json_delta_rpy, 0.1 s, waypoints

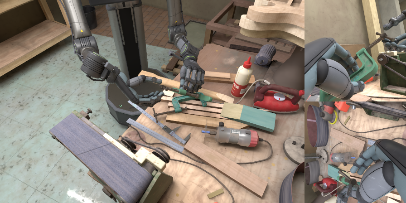R 750 84 957, -14 98 -14, 61 -3 -79, 32, tips 18 33 147, 25 79 149, 4 87 149, -14 78 144, -33 82 130. L 687 201 858, 73 -43 -54, -65 -17 -74, 20, tips 19 -38 148, 24 -76 148, 5 -74 149, -15 -72 144, -33 -73 129. Camera 1290 10 1495, -66 5 -75, 16 99 -7

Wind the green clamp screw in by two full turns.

{"right": {"position": {"x": -3.1, "y": -30.2, "z": 14.2}, "rotation": {"roll": -0.9, "pitch": -8.6, "yaw": 4.9}, "grip": 0.50, "thumb": {"thumb_x": -0.3, "thumb_y": -13.9, "thumb_z": 0.1}, "index": {"index_x": 0.0, "index_y": 12.7, "index_z": 0.1}, "middle": {"middle_x": 0.0, "middle_y": 12.8, "middle_z": 0.0}, "ring": {"ring_x": 0.0, "ring_y": 14.4, "ring_z": 1.0}, "little": {"little_x": 0.0, "little_y": 13.0, "little_z": 0.2}}, "left": {"position": {"x": -1.1, "y": -0.5, "z": 2.8}, "rotation": {"roll": 0.2, "pitch": 0.1, "yaw": 0.1}, "grip": 0.04, "thumb": {"thumb_x": 1.0, "thumb_y": -30.1, "thumb_z": -11.1}, "index": {"index_x": 0.7, "index_y": 17.5, "index_z": -6.0}, "middle": {"middle_x": -0.5, "middle_y": 6.0, "middle_z": -2.8}, "ring": {"ring_x": 0.5, "ring_y": 0.4, "ring_z": -0.7}, "little": {"little_x": -0.1, "little_y": 0.0, "little_z": 0.0}}}
